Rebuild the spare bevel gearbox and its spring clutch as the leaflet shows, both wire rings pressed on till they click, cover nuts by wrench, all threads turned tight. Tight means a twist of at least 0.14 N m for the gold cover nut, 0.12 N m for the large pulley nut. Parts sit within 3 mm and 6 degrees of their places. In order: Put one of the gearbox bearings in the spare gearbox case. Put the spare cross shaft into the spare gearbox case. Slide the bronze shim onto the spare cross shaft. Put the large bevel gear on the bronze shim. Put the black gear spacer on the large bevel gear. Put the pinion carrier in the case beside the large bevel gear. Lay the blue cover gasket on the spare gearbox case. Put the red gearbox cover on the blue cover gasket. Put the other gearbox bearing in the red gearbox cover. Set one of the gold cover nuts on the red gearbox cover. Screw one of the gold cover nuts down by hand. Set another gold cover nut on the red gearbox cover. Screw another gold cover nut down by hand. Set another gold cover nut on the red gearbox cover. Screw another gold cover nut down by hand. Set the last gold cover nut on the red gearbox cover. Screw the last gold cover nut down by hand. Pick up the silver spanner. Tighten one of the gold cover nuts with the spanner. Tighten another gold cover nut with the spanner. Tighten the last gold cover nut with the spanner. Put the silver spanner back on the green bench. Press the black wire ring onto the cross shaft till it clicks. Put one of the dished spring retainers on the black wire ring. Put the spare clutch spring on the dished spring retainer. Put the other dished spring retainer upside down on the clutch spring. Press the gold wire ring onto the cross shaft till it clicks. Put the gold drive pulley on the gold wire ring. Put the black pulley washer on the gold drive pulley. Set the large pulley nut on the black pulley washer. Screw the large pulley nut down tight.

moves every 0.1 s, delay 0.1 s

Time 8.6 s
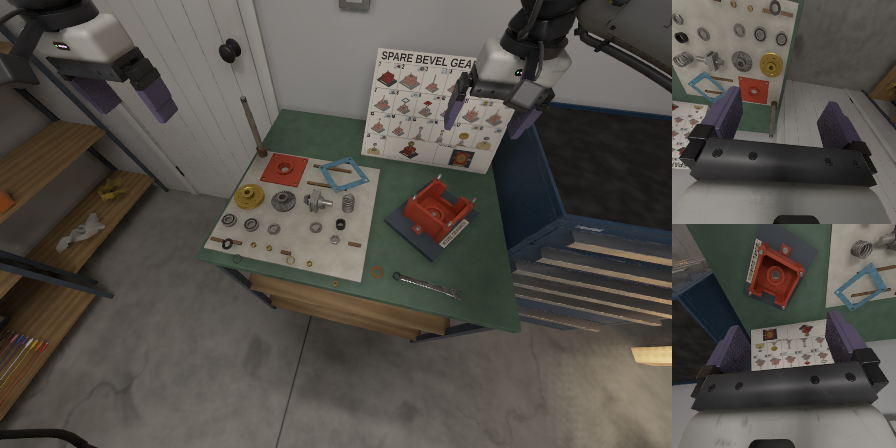C559 R563561332500600500402500521094e599528261 L423554331500600500402500521094e384508260 E513559

hold
R503500492500504500500
R507500479500509500500
R512499464500515500500
R515499453500520500500
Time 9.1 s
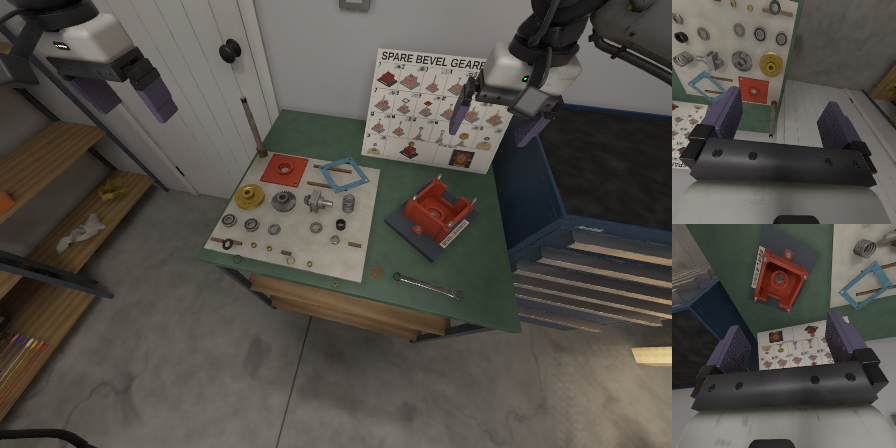C559 R565561324500600500406500533094e607527255 L423554331500600500402500521094e384508260 E513559

R517499447500523500500e537493459
R517499445499524500500e534493457
R517499445499524501500e532496456
R517499445499524501500
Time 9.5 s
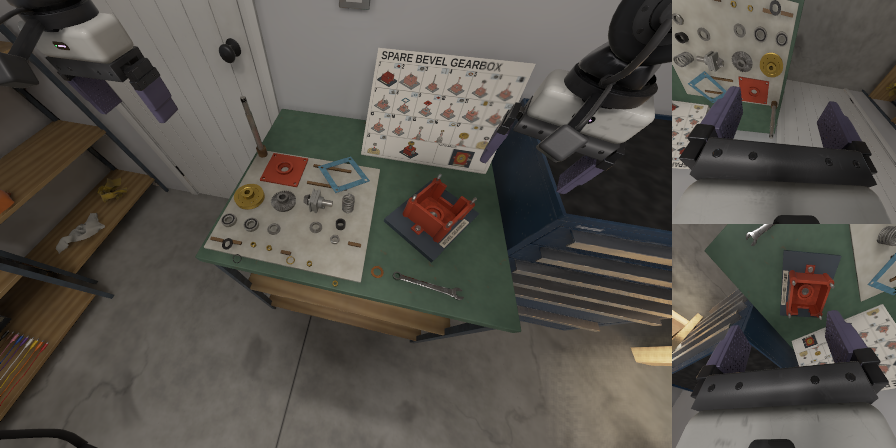C559 R571560304500600501422500562094e620525239 L422554333500600500402500521094e383508261 E513559

R517499446499524500500
R517499447499524500500
R515499454499520500500
R511499464500515500500e514504468
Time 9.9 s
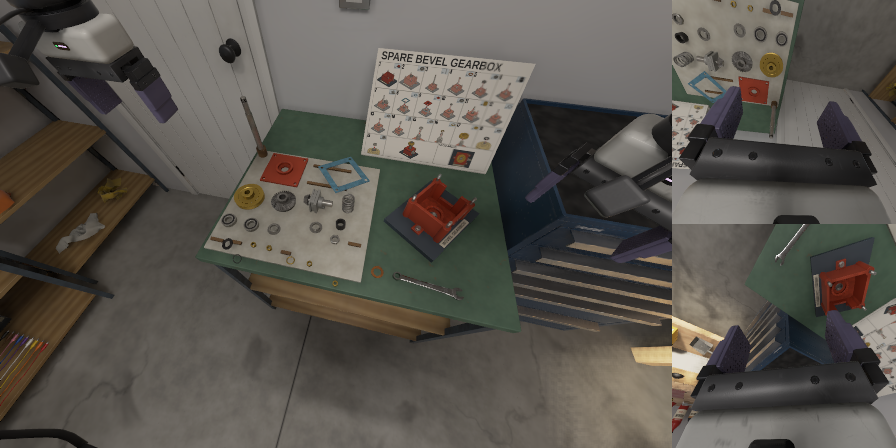C559 R579560281500600500446500584094e632527220 L423554331500600500402500521094e384508260 E513559

R507499478500510500500
hold
R501500499499501500500
hold
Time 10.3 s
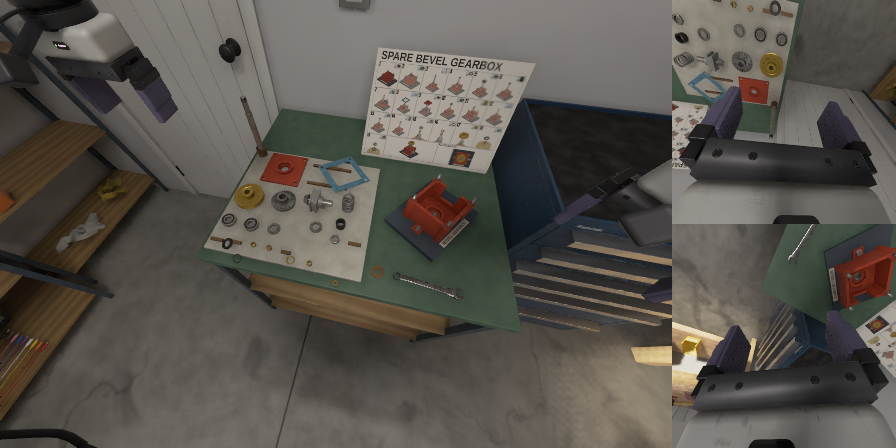C559 R580560277500600501454500589094e633528216 L422553333500600500402500521094e383508262 E513559

R500500500
R500498500 L500499500
R500495500e500495500 L500495500e500495500
R500491500e500490500 L500490500e500490500
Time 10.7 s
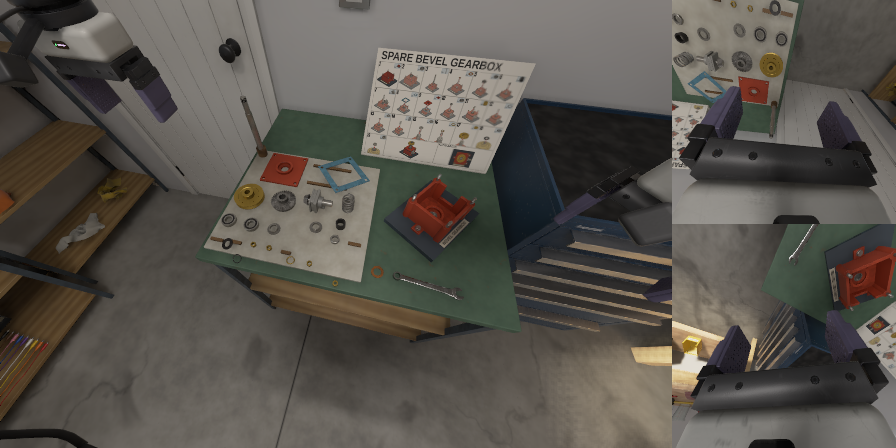C559 R580559277500600500454500589094e633527216 L422553333500600500402500521094e383507262 E513559

R500486500e500485500 L500486500e500485500
R500482500e500482500 L500483500e500482500
R500477500e500479500 L500477500e500479500
R500473500e499477500 L500473500e501477500
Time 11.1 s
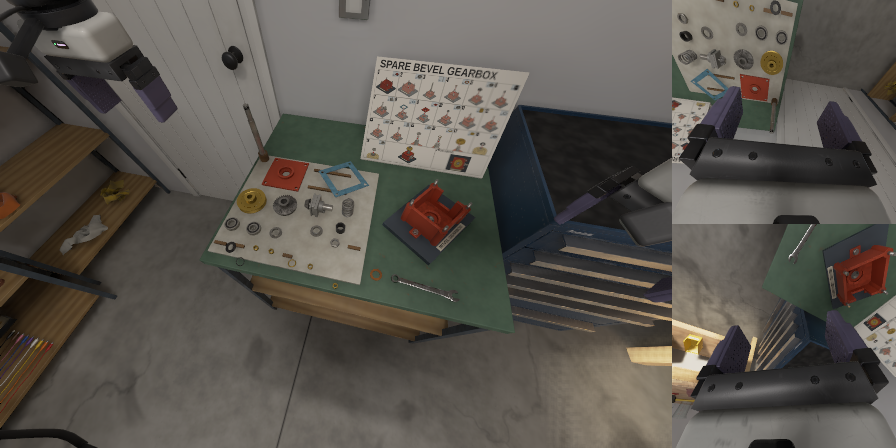C560 R577557276500600500454500589094e630525215 L419551332500600500402500521094e379505261 E513559

R500475500e499477500 L500475500e501478500
R500478500e500478500 L500478500e500479500
R500480500e500479501 L500480500e500479500
R500479500e500479501 L500479500e500478500
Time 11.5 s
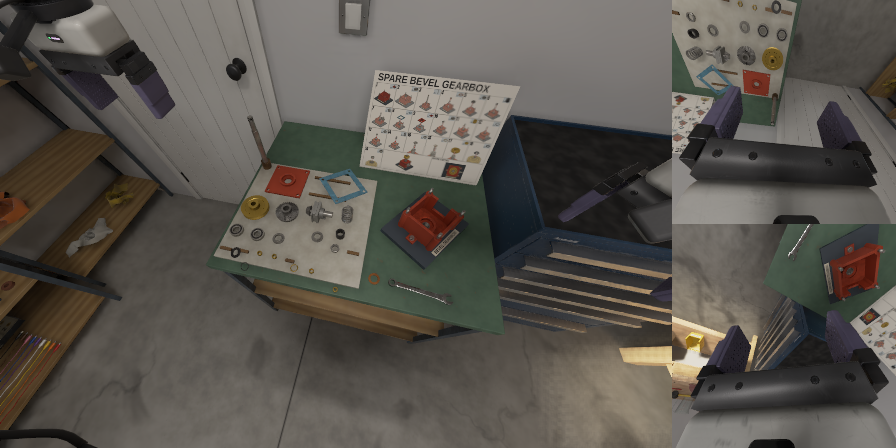C559 R580557277500600500455500589094e631526216 L423551336500600500403500523094e382506265 E513559

R500479500e500478500 L500478500e500478500
R500478500e500478500 L500478500e500478500
R500479500e500479500 L500479500e500479500
R500480500e500480500 L500480500e500479500
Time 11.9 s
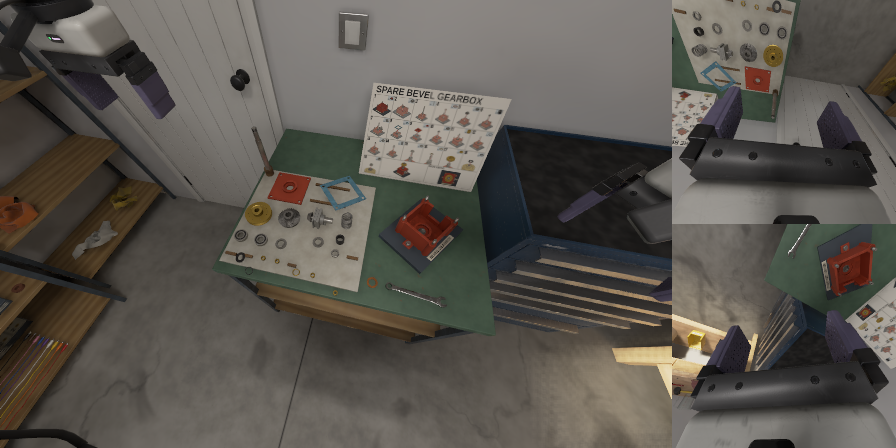C560 R576554276500600500455500589094e628523214 L419548334500600500403500522094e379504263 E513559

R500479500e500479500 L500479500e500479500
R500479500e500479500 L500479500e500479500
R500480500e500479500 L500480500e500479500
R500479500e500479500 L500479500e500479500
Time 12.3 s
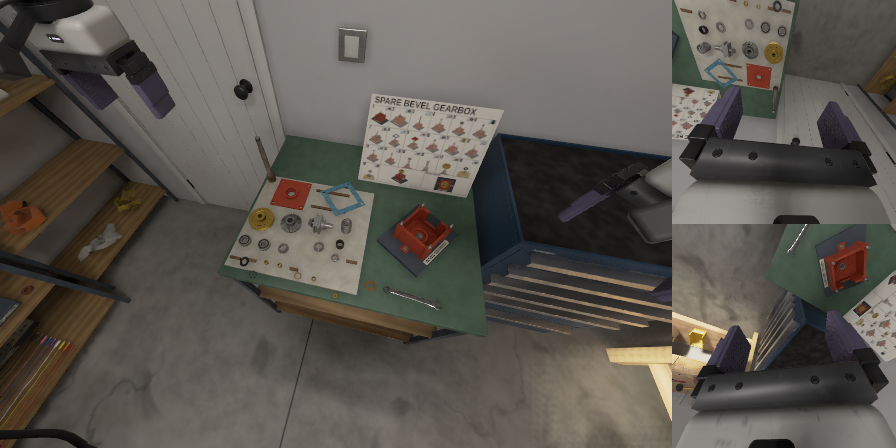C559 R580556278500600500453500588094e632525217 L422550334500600500402500521094e383505262 E513559

R500477500e500478500 L500478500e500478500
R500477501e500478500 L500477500e500478500
R500478500e500478500 L500478500e500478500
R500480500e500479500 L500479500e500479500
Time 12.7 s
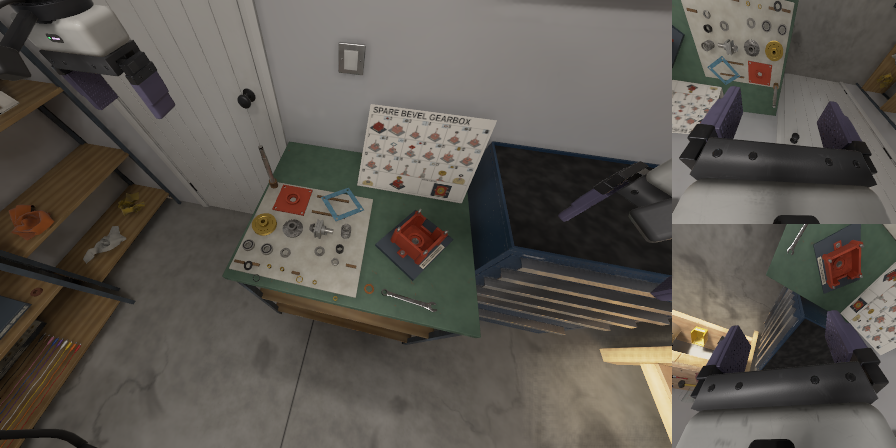C560 R579558276500600500454500589094e632527215 L422552334500600500402500522094e382508262 E513559

R500480500e500479500 L500480500e500479500
R500479500e500479500 L500480500e500479500
R500479500e500479500 L500479500e500479500
R500479500e500479500 L500479500e500479500
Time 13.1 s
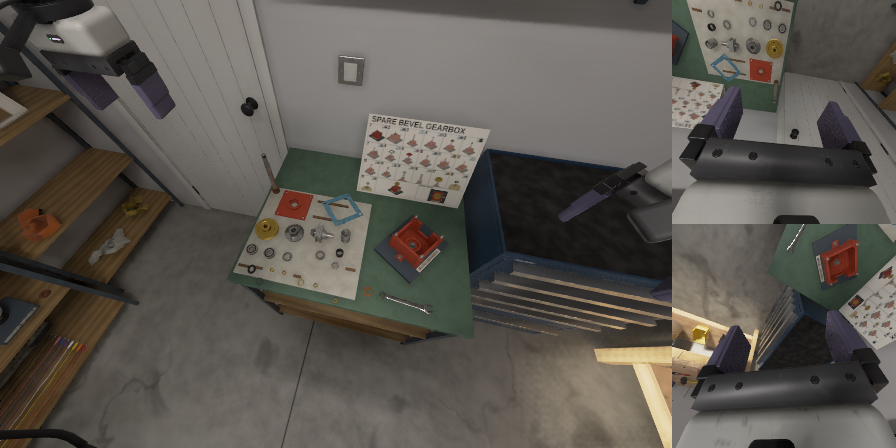C559 R580556277500600500454500589094e632525216 L423550334500600500402500522094e383505263 E513559

R500480500e500479500 L500479500e500479500
R500480500e500479500 L500480500e499479500
R500483500e501480500 L500483500e499480501
R500487500e501483500 L500487500e498483501
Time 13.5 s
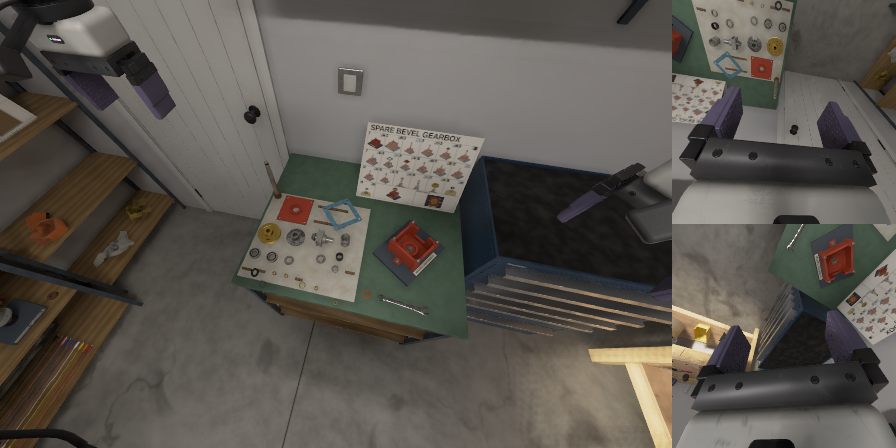C559 R580555279500600500454500589094e632524218 L423549337500600500402500522094e383504266 E513559

R500492500e501490500 L500493500e499490500
L500497500
hold
hold
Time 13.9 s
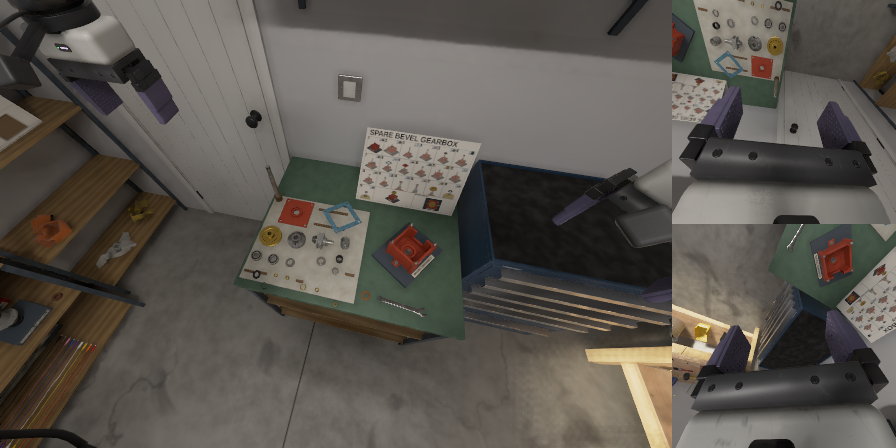C559 R582561274500600500455500589094e634529213 L425555332500600500403500522094e384509262 E513559

hold
hold
B500500501
B503500508
B509500520
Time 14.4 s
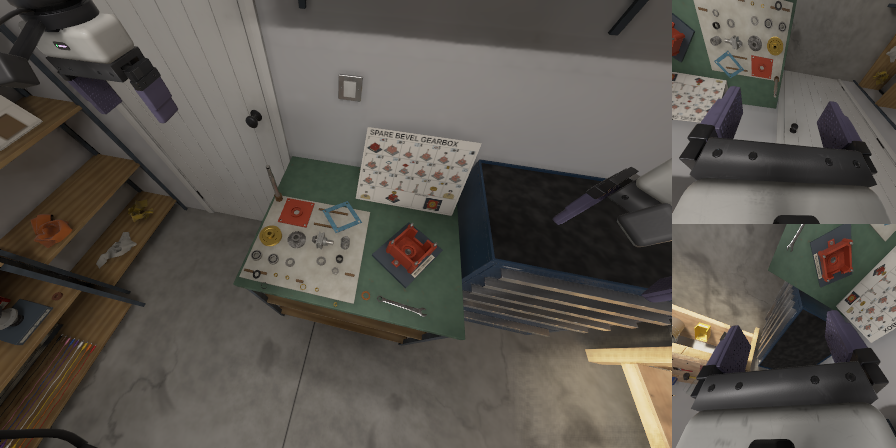C559 R581561275500600500454500589094e634529215 L424555332500600500402500522094e384509261 E513559

B515500534
B521499546
B525498557
B529498566
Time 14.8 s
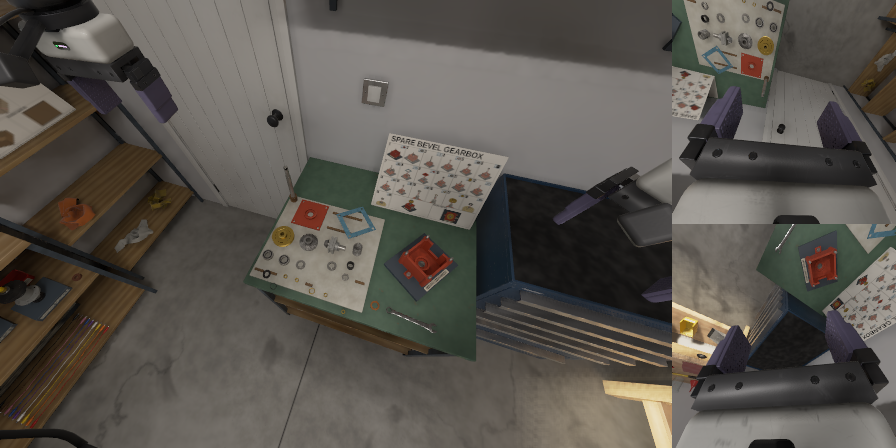C559 R577559284500600500450500587094e632527226 L417553334500600500402500517094e380507262 E513559

B532496573
B534493577
B535492579
B534490578
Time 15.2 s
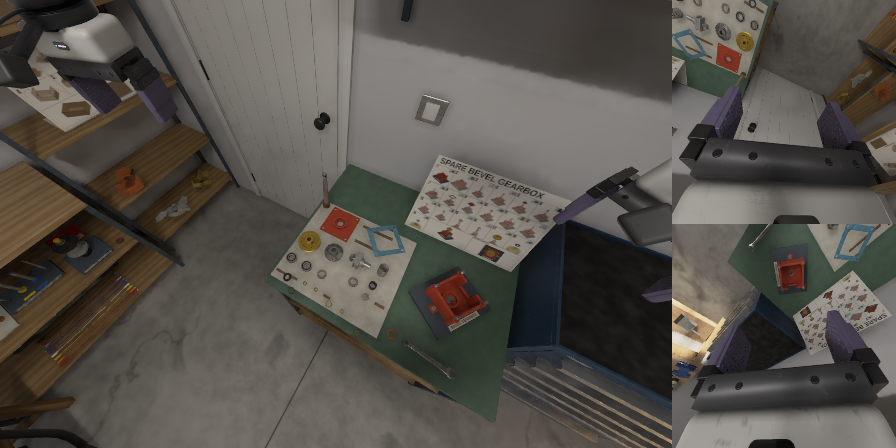C560 R575560285500600500449500586094e631528228 L415554333500600500401500516094e378509259 E513559

B531488574
B527488568
B524489560
B519490550
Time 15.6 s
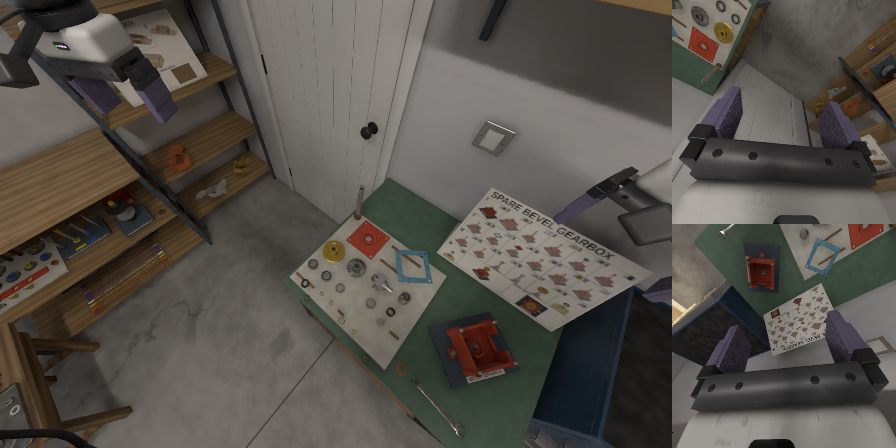C559 R580562283500600500450500587094e635530225 L420556333500600500402500517094e383510260 E513559

B514491538
B508494525
B504498511
hold
